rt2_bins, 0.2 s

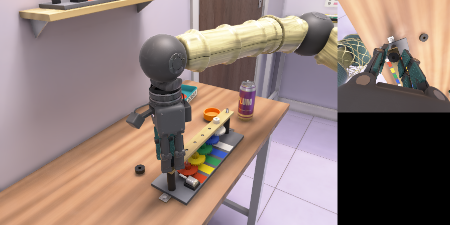R 637 159 109, 0 1 -100, 88 -47 -1, 36. Camera 294 456 488, 65 -57 -50, -69 -72 -6

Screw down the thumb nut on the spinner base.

0 127 127 128 127 127 135 174
